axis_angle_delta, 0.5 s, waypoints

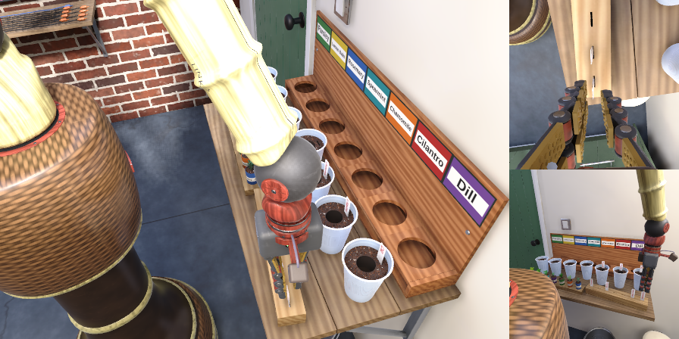R 351 -469 124, 1 0 -100, 93 -38 1, 16. Base. Camera 168 -741 722, 32 64 -70, 86 -50 -6

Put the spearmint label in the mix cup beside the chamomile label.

position: 0.2 0.0 -3.2; rotation: -0.72 0.68 0.12 0.4
base: 0.0 0.0 0.0
